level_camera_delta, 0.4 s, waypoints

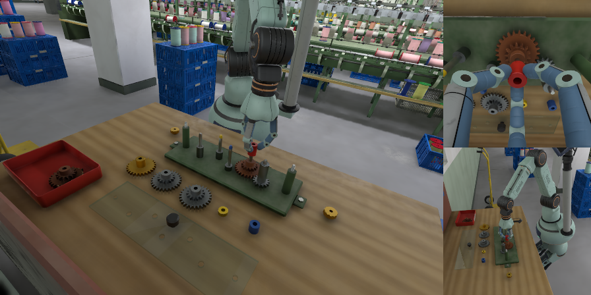R 113 338 532, -1 100 0, 46 0 -89, 18, tips 0 -16 146, 15 8 146, -15 9 146. Base. Camera 446, 4 55 83, 100 -8 0

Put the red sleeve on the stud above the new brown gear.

R501522500500500500485t500512494i485491492m515492492 B500500500
